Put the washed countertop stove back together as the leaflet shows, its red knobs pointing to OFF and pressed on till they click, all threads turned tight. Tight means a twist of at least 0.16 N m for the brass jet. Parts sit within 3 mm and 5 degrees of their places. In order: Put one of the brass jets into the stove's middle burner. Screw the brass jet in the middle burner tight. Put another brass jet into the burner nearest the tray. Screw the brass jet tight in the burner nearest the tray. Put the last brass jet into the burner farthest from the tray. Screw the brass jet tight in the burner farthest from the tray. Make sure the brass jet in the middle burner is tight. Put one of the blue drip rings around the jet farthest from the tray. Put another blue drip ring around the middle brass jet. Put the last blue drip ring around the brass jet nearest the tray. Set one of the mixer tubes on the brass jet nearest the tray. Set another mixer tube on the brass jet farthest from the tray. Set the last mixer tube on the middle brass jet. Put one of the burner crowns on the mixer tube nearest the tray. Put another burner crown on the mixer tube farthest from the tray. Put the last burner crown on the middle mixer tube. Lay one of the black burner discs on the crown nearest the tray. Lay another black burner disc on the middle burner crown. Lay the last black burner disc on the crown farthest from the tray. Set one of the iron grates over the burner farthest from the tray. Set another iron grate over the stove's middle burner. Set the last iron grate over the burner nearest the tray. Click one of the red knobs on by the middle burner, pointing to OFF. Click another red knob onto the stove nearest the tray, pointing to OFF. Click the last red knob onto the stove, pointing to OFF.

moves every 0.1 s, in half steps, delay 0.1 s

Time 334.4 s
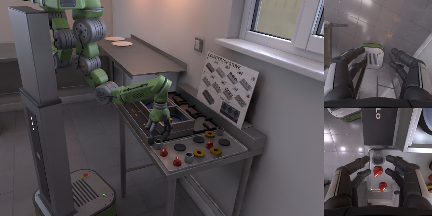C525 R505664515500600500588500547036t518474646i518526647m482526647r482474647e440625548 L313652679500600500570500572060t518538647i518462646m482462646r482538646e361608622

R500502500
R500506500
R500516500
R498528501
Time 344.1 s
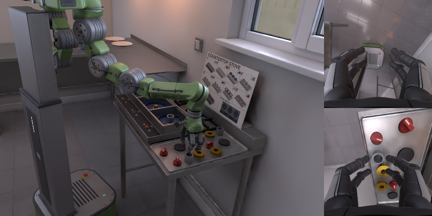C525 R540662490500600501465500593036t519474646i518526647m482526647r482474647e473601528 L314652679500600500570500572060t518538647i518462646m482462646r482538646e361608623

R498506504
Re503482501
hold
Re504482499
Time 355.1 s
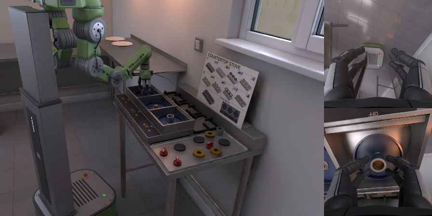C525 R482657644500600500464500593036t518474646i518526647m482525647r482474646e440615584 L313652679500600500570500572060t518538647i518462646m482462646r482538646e361609622

R584460492499496498500
R604476491500496500500
R613488489500496500500
R614498491500496500500
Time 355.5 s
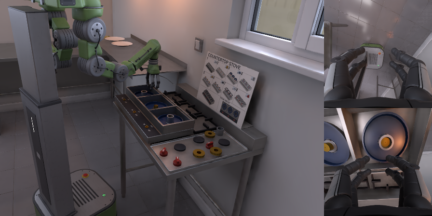C525 R500650643500600500462500592036t518474646i518526647m482526647r482474646e452608589 L313652679500600500570500572060t518538647i518462646m482462646r482538646e361609622

R613506489502494499500
R609514490
R607524491501496497500
R594536493501496497500
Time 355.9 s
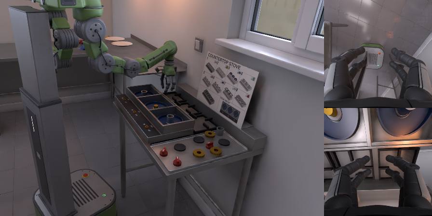C525 R523652641499600499459500591036t518474646i518526647m482526647r482474646e467603594 L313652679500600500570500572060t518538647i518462646m482462646r482538646e361608622

R569548495
R540548495
R518538498
R504522499
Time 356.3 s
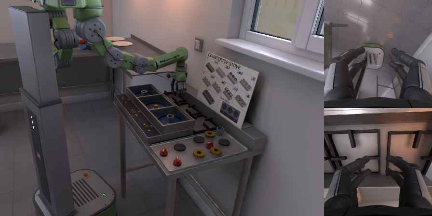C525 R537661640499600499458500591036t518474646i518526647m482526647r482474646e474600595 L314652679500600500570500572060t518538647i518462646m482462646r482538646e361608622

R497510499
hold
hold
hold
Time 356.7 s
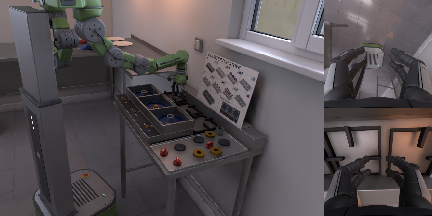C525 R537663640500600500458500591036t518474646i518526647m482526647r482474646e474601595 L313652679500600500570500572060t518538647i518462646m482462646r482538646e361608622

B501497498
B502488490
B504475480
B506462469
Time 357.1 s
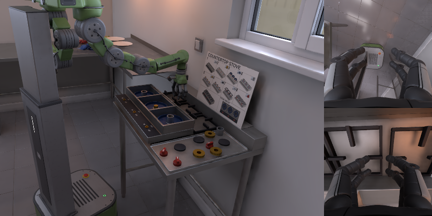C525 R539663636501600499459501591036t518474646i518526647m482526647r482474646e478601589 L317653679501600499571500570060t518538647i518462646m482462646r482538646e366608620

B508451461
B509443454
B510439452
B510440452
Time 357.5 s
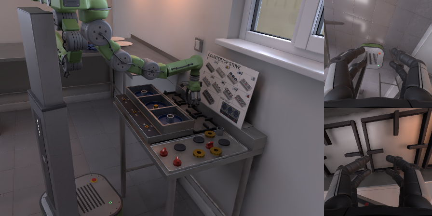C525 R562664602500600500470500595036t518474646i518526647m482526647r482474646e496601562 L346652671500600500579500562060t518538647i518462646m482462646r482538646e389608606

B509444454
B507450459
B506459467
B505471476
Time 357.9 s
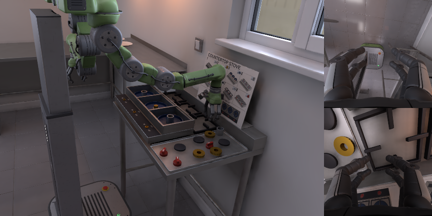C525 R581664563500600500482500598036t518474646i518526647m482526647r482474646e509601534 L375651658500600500586500551060t518538647i518462646m482462646r482538646e408608590

B503485487
hold
hold
hold
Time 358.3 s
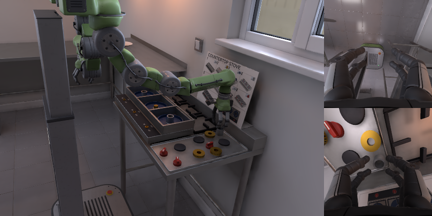C525 R585664553500600500486500599036t518474646i518526647m482526647r482474646e511601529 L382652655500600500588500548060t518538647i518462646m482462646r482538646e411609588

hold
hold
hold
hold
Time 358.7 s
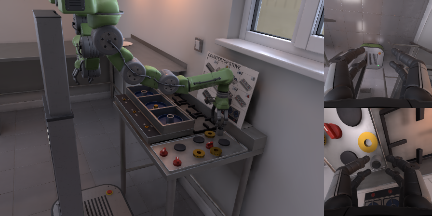C525 R584663553500600500485500599036t518474646i518526647m482526647r482474646e511601529 L382652655500600500588500548060t518538647i518462646m482462646r482538646e411608587

hold
hold
hold
R503502501e506506501
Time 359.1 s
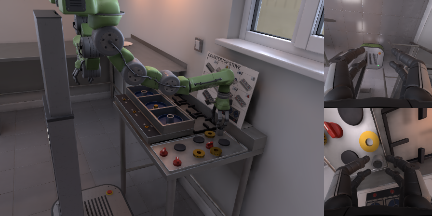C525 R584663554500600500485500599036t518474646i518526647m482526647r482474646e511601529 L382652655500600500588500548060t518538647i518462646m482462646r482538646e411608587

R509508499
R515518497
R519526499
R512532499
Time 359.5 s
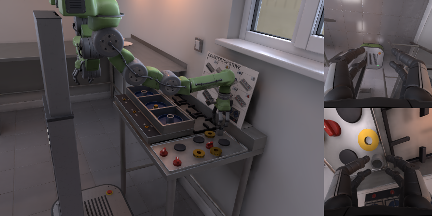C525 R587666554500600500485500599036t518474646i518526647m482526647r482474646e514600529 L382652655500600500587500548060t518538647i518462646m482462646r482538646e411609587

R503530501
R497524499
R497514499
hold
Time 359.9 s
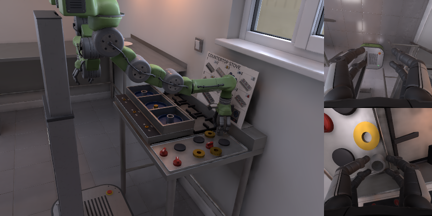C525 R588672554500600500485500599036t518474646i518526647m482526647r482474646e515600530 L382652655500600500587500548060t518538647i518462646m482462646r482538646e411609587

hold
hold
Rt500502500i500497500m500496500r500502500
Rt500508500i500491500m500491500r500508500
Rt500512500i500488500m500487500r500511500
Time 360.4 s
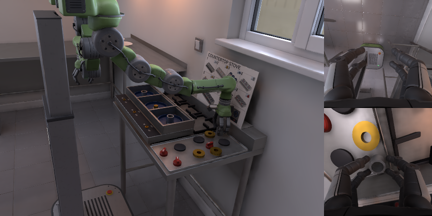C525 R588673554500600500485500599034t518475646i518525647m482525647r482475646e515600529 L382652655500600500587500548060t518538647i518462646m482462646r482538646e411609587

Rt500506500i500495499m500495499r500505500
Rt500505498i500492497m500491497r500507498
Rt500509496i500484494m500483493r500515494
Rt500516493i500476490m500475489r500524490
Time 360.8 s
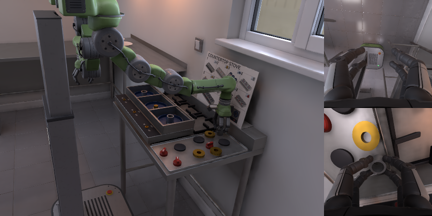C525 R588673554500600500485500599018t518483646i518517646m482517646r482482646e515600529 L382652655500600500587500548060t518538647i518462646m482462646r482538646e411609587

Rm500478490r500523490
Ri500480491
hold
Rr500523490
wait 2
R497486499
R496470501
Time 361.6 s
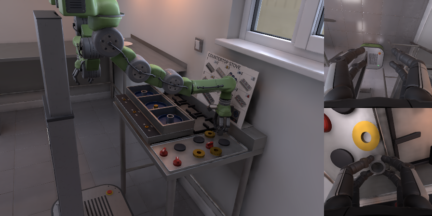C525 R588673554500600500485500599014t519485646i518515645m482514646r482483646e515600529 L382652655500600500587500548060t518538647i518462646m482462646r482538646e411609587

R486446507
R471428514500496500500
R447426528500492500500
R425434538500488500500
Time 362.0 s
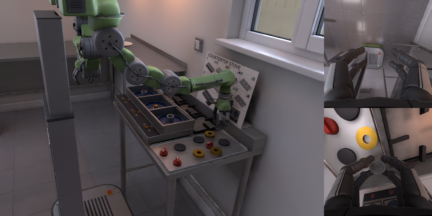C525 R584661556501600500484500599014t519485645i518515645m482514646r482483646e510603530 L382652655500600500587500548060t518538647i518462646m482462646r482538646e411609587

R410448548499486503500
R405458552499484503500
R403470553499484503500
R401476554499484503500
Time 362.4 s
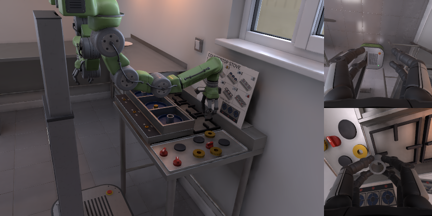C525 R564650567501600500472500596014t519485645i518515645m482514646r482483646e497607532 L382652656500600500587500548060t518538647i518462646m482462646r482538646e411609587

R400482555499484503500
R398486556499482503500
R398490556499482503500
R398492556499484503500
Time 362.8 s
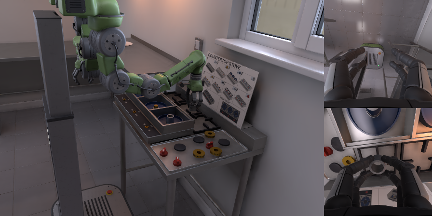C525 R546647577501600500462500593014t519485645i518515645m482514646r482483646e485609534 L382652656500600500587500548060t518538647i518462646m482462646r482538646e411609587

R397494554499484503500i501480491m501481491r501523489
R399496553501484502500
R400498555501484502500
R400502555499484503500
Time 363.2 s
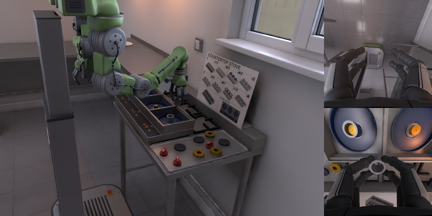C525 R523646590501600500451500587014t519485645i518515645m482515646r482483646e474611536 L382652656500600500587500548060t518538647i518462646m482462646r482538646e411609587

R401506554499482503500
R404514550501484502500
R423526539501488502500
R446536527501492502500
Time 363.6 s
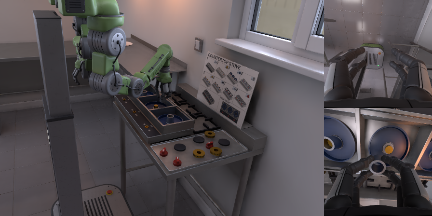C525 R506649600501600500443500582014t519485645i518515645m482515646r482483646e467613538 L382652656500600500588500548060t518538647i518462646m482462646r482538646e411609587

R470534513
R489526502501498502500
R499514498t499513494i501480491m501481491r501522489
R501504497i501480491m501481491r501522489
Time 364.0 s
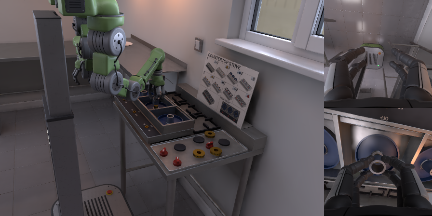C525 R500655603500600500440500580014t519485645i518515645m482515646r482483646e466617538 L382652656500600500587500548060t518538647i518462646m482462646r482538646e411609587

Ri501480491m501481491r501522489
Ri501480491m501480491r501522490
Ri501480491m501480491r501522490
R501500497i501480491m501480491r501522490
R501504497i501480491m501480491r501522490
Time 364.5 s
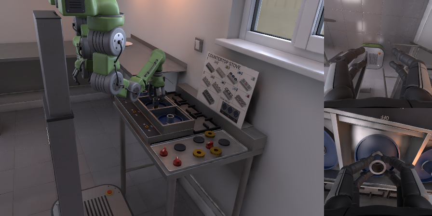C525 R500655603500600500440500580014t519485645i518515645m482515646r482484645e466617538 L382652656500600500587500548060t518538647i518462646m482462646r482538646e411609587

R501506497i501480491m501480491r501522490
R499508498i501480491m502480491r501522490e498500497
R498510497i502480491m502480491r502522490e498500497
R498510497i502480491m502480491r502522490e498502497
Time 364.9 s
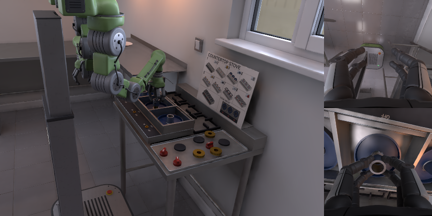C525 R501657603500600500440500580014t519485645i518515645m482515646r482484645e466618538 L382652656500600500588500548060t518538647i518462646m482462646r482538646e411609587

R498510497i502480491m502481491r502522490e499506498
R499508498i502480491m502481491r502522490e498504497
R499508498i502480491m502481491r502522490
R499508498i502480491m502480492r502522490
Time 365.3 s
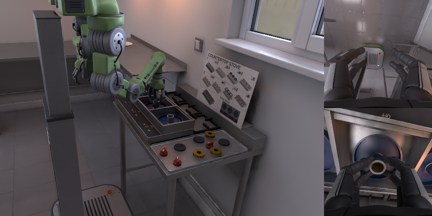C525 R501659602500600500440500580014t519485645i518515645m482515646r482484645e466618537 L382652656500600500587500548060t518538647i518462646m482462646r482538646e411609587

R499510498i502480491m502480492r502522490
R499510498i502480491m502481492r502522490
Ri502480491m502480491r502522490
Ri502480491m502480491r502522490
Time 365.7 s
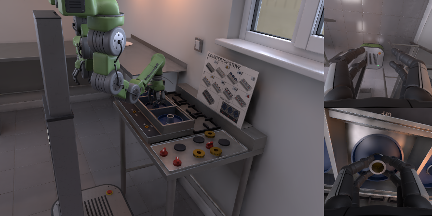C525 R501661603500600500440500580014t519485645i518515645m482515646r482484645e466619537 L382652656500600500587500548060t518538647i518462646m482462646r482538646e411609587

Ri502480491m502480491r502522490
Ri502480491m502480491r502522490
Rt499510496i502485494m502485494r501517493
Rt500503499i501495498m501495498r501506498
Rt500499500i500501500m500501500r500499500
Rt500499500i500501500m500501500r500499500
Rt500498500i500501500m500501500r500498500
Rt500498500i500502500m500502500r500498500
Rt500494500i500506500m500507500r500495500
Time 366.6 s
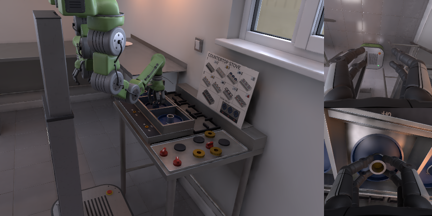C525 R500661603500600500440500580019t519482646i518517646m482517646r482481646e466619537 L382652656500600500587500548060t518538647i518462646m482462646r482538646e411609587

Rt499493500i500508500m500508500r500493500
Rt499494501r500494501
Ri500503501r500498501
Rt500499501
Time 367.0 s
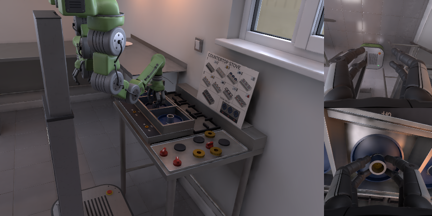C525 R500662603500600500440500580033t518475646i518525646m482525646r482475646e465619537 L382652656500600500587500548060t518538647i518462646m482462646r482538646e411609587

hold
R501496497
R501486497m500499500
R501474494t500497500i500503500m500502501r500497500
R511462483500494500500t500492500i500509500m500508501r500491500
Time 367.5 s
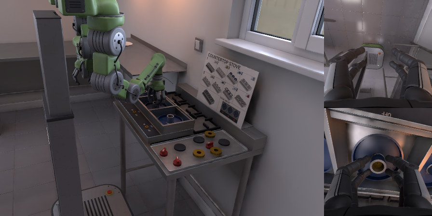C525 R501659602500600500440499580034t519474647i518525647m482526646r482475647e466618537 L382652656500600500587500548060t518538647i518462646m482462646r482538646e411609587

R524458464500488500500t500489500i500511500m500511500r500488500
R544468440500478500500r500491500
R559486420499472498500
R568496407499468498500
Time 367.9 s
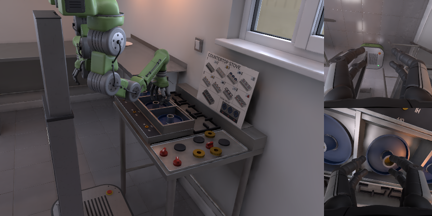C525 R509653592500600501429499571055t519464647i518535647m482536646r482465647e467615532 L381652656500600500587500548060t518538647i518462646m482462646r482538646e411609587

R571498405500468500500
R573500403500466500500i500501500
R573500403499466498500
R571500405497466499500
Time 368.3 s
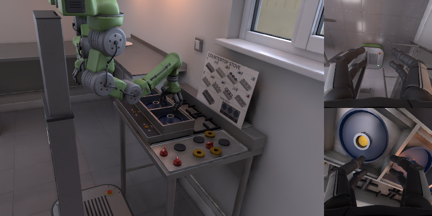C525 R524653572499600502415499552056t519464647i518536647m482536646r482464647e468613523 L382652656500600500587500548060t518538647i518462646m482462646r482538646e411609587

R572500406497466499500
R572500406499466498500
R571500405498466497500
R571498405498466497500
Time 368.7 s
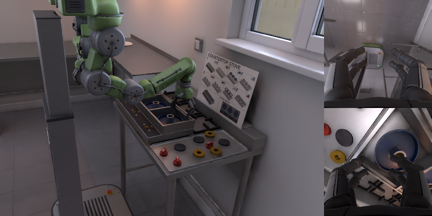C525 R539653553499600501405499530056t519464647i518536647m482536646r482464647e473610519 L382652656500600500587500548060t518538647i518462646m482462646r482538646e411609587

R571498405499468498500
R572500406499468498500
R572500406499466498500
R572502406499466498500
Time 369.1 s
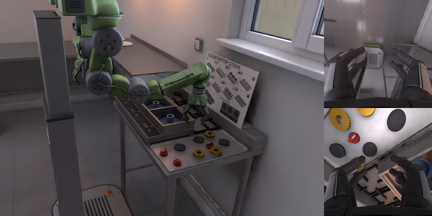C525 R554653533499600501400499506056t519464647i518536647m482536646r482464647e481607515 L382652655500600500587500548060t518538647i518462646m482462646r482538646e411609587

R571506405499466498500
R569512406499468498500e552474473 Le500502500
R567520412501470497500
R553532428499474496500
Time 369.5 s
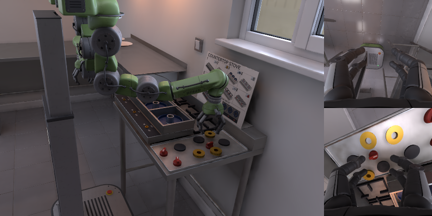C525 R570657512499600501402499481056t519464647i518536647m482536646r482464647e493602510 L382652655500600500587500548060t518538647i518462646m482462646r482538646e411609587

R539544447498480497500
R520540472
R508528490
R498516501
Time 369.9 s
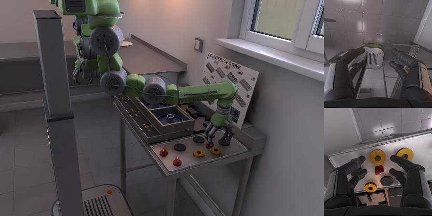C525 R574664507499600500403499474056t519464647i518536647m482536646r482464647e497603507 L382652655500600500587500548060t518538647i518462646m482462646r482538646e411609587

R497504502501500497500
hold
R500498500
hold
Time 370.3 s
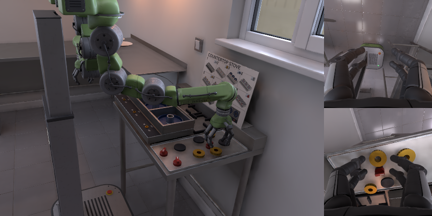C525 R574664507500600501403500474056t519464647i518536647m482536646r482464647e497604507 L382652655500600500587500548060t518538647i518462646m482462646r482538646e411609587

hold
R498504501
R497512502
R498528504498500501500
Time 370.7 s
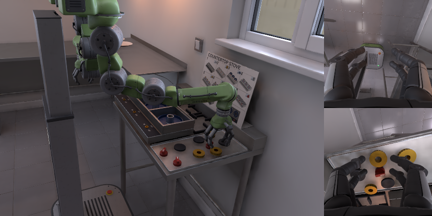C525 R574666507500600501403500474056t519464647i518536647m482536646r482464647e497605507 L382652655500600500587500548060t518538647i518462646m482462646r482538646e411609587

R498538504
R498542501
R498536501
R497526499
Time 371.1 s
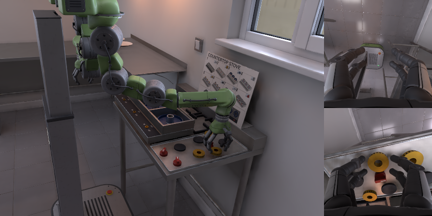C525 R574675508499600500403499474056t519464647i518536647m482536646r482464647e497607508 L382652655500600500587500548060t518538647i518462646m482462646r482538646e411609587

R497514499
R499506498
hold
hold
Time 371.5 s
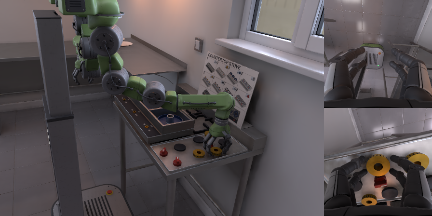C525 R574676508499600500403499474056t519464647i518536647m482536646r482464647e497608508 L382652655500600500587500548060t518538647i518462646m482462646r482538646e411609587

R498498501t500503500i500497500m500497500r500503500
Rt500509500i500491500m500492500r500508500
Rt500512500i500488500m500488500r500512500
Rt500512500i500488500m500488500r500512500
Rt500502500i500500499m500490500r500505500
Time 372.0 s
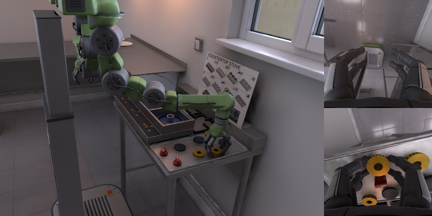C525 R574676508499600500403499474040t519473647i518529648m482529647r482472647e497608508 L382652655500600500587500548060t518538647i518462646m482462646r482538646e411609587

Rt500504498i500493497m500495498r500506498
Rt500511496i500483494m500485495r500515495
Rt500517494i500476492m500479492r500523492
Ri500477493
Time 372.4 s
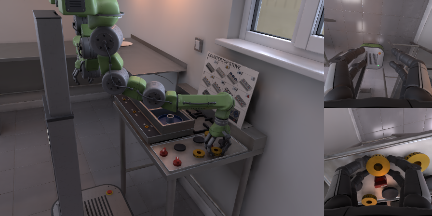C525 R574677508499600500403499474038t519474646i518528646m482527646r482473646e497608508 L382652655500600500587500548060t518538647i518462646m482462646r482538646e411609587

Ri500477493m500479493
hold
Ri500476493m500479493r500523492
Rt499516495m500478493
Rr500524492
Ri500475492m500477493
R497496499t500517494m500477492r500525491
R498494501
hold
R498496501
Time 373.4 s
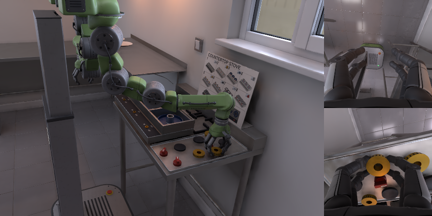C525 R574676508499600500403499474037t519474646i518528646m482527646r482473646e497608508 L382652655500600500587500548060t518538647i518462646m482462646r482538646e411609587

hold
hold
R497484499
R496468501
R489446509
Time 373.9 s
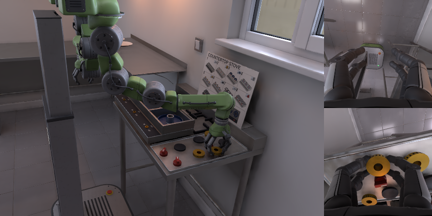C525 R574675508500600500403500474037t519474646i518528646m482527646r482473646e497607508 L382652655500600500587500548060t518538647i518462646m482462646r482538646e411609587

R477430520
R461422538
R443426555
R427442568
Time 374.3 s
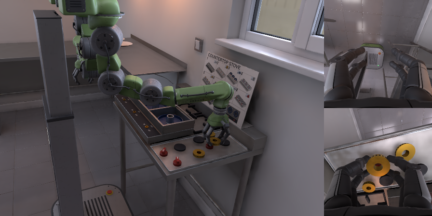C525 R567659515500600500403500474037t519474646i518528646m482527646r482473646e490605510 L382652655500600500587500548060t518538647i518462646m482462646r482538646e411609587

R422456574
R421468577
R420474578501500502500
R418482579
